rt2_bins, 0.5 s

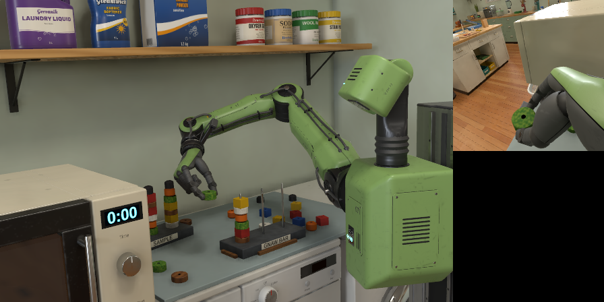R 406 -275 197, -44 50 -74, 75 66 0, 18, tips 15 23 124, 15 67 125, 7 45 63, -10 43 56. Base. Camera 511 943 508, -13 -98 -17, -99 14 -5

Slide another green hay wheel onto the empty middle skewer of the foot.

0 128 128 128 128 128 128 248 128 128 128 128 128 128 128 128 128 128 128 128 128 128 71
